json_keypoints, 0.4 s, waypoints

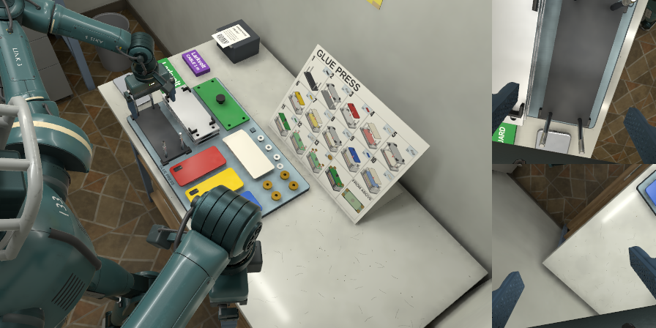R 404 -102 437, 0 0 -100, 0 100 0, 110. L 225 517 134, 0 -1 -100, -87 -50 0, 110. Base. Camera 394 -297 1054, 7 54 -84, 100 -8 4
{"right": {"points": [403.9, -102.4, 556.8, 403.8, -167.3, 436.8, 404.0, -37.3, 436.9]}, "left": {"points": [224.9, 517.3, 254.0, 169.0, 484.2, 134.0, 281.6, 549.1, 134.0]}, "base": [0.0, 0.0, 0.000]}

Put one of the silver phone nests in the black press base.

{"left": {"points": [255.9, 527.7, 252.3, 204.4, 497.3, 132.3, 308.1, 556.9, 132.3]}, "base": [-0.1, 0.0, 0.000]}
